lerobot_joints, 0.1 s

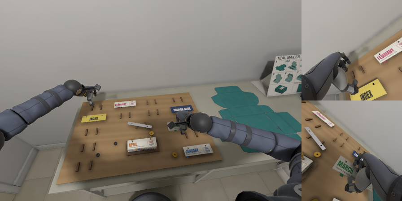R joints 32 56 -59 127 21 -75 66, 449 -207 977, 0 0 -100, 100 0 0, 25, tips 16 19 107, 16 75 107, 6 43 69, -10 41 62, -21 39 56. L joints 68 39 -80 69 53 -49 40, 698 269 986, 0 -1 -100, -100 0 0, 37, tips 15 -11 113, 15 -82 114, 6 -43 75, -10 -40 66, -22 -39 59. Torso joints 839. Base. Camera 129 -11 1550, 67 -9 -73, -13 -99 0
{"right_j1.pos": 32.3, "right_j2.pos": 56.0, "right_j3.pos": -59.4, "right_j4.pos": 127.3, "right_j5.pos": 21.2, "right_j6.pos": -74.9, "right_j7.pos": 66.3, "right_grip.pos": 27, "right_thumb_x.pos": 16.4, "right_thumb_y.pos": 18.6, "right_thumb_z.pos": 106.7, "right_index_x.pos": 16.3, "right_index_y.pos": 74.8, "right_index_z.pos": 107.3, "right_middle_x.pos": 6.3, "right_middle_y.pos": 43.4, "right_middle_z.pos": 69.2, "right_ring_x.pos": -9.6, "right_ring_y.pos": 41.3, "right_ring_z.pos": 61.6, "right_little_x.pos": -21.4, "right_little_y.pos": 39.5, "right_little_z.pos": 55.9, "left_j1.pos": 67.9, "left_j2.pos": 39.2, "left_j3.pos": -80.4, "left_j4.pos": 68.8, "left_j5.pos": 52.9, "left_j6.pos": -48.6, "left_j7.pos": 39.8, "left_grip.pos": 39, "left_thumb_x.pos": 15.0, "left_thumb_y.pos": -10.8, "left_thumb_z.pos": 112.7, "left_index_x.pos": 14.9, "left_index_y.pos": -82.5, "left_index_z.pos": 113.9, "left_middle_x.pos": 6.3, "left_middle_y.pos": -43.3, "left_middle_z.pos": 74.6, "left_ring_x.pos": -9.8, "left_ring_y.pos": -40.3, "left_ring_z.pos": 66.1, "left_little_x.pos": -21.7, "left_little_y.pos": -39.2, "left_little_z.pos": 59.4, "t1.pos": 838.8, "forward.pos": 0.0, "left.pos": 0.0, "turn_left.pos": 0.0}

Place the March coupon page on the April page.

{"right_j1.pos": 34.4, "right_j2.pos": 45.6, "right_j3.pos": -62.2, "right_j4.pos": 125.3, "right_j5.pos": 17.1, "right_j6.pos": -82.6, "right_j7.pos": 67.6, "right_grip.pos": 25, "right_thumb_x.pos": 16.3, "right_thumb_y.pos": 19.0, "right_thumb_z.pos": 106.6, "right_index_x.pos": 16.2, "right_index_y.pos": 73.2, "right_index_z.pos": 106.9, "right_middle_x.pos": 6.3, "right_middle_y.pos": 43.4, "right_middle_z.pos": 69.1, "right_ring_x.pos": -9.7, "right_ring_y.pos": 41.4, "right_ring_z.pos": 61.4, "right_little_x.pos": -21.2, "right_little_y.pos": 39.4, "right_little_z.pos": 55.9, "left_j1.pos": 67.9, "left_j2.pos": 39.3, "left_j3.pos": -80.4, "left_j4.pos": 69.0, "left_j5.pos": 53.0, "left_j6.pos": -48.6, "left_j7.pos": 39.8, "left_grip.pos": 38, "left_thumb_x.pos": 15.1, "left_thumb_y.pos": -11.1, "left_thumb_z.pos": 112.4, "left_index_x.pos": 15.0, "left_index_y.pos": -82.5, "left_index_z.pos": 114.0, "left_middle_x.pos": 6.4, "left_middle_y.pos": -43.3, "left_middle_z.pos": 74.2, "left_ring_x.pos": -9.8, "left_ring_y.pos": -40.4, "left_ring_z.pos": 66.1, "left_little_x.pos": -21.5, "left_little_y.pos": -39.1, "left_little_z.pos": 59.4, "t1.pos": 838.9, "forward.pos": 0.0, "left.pos": 0.0, "turn_left.pos": 0.0}
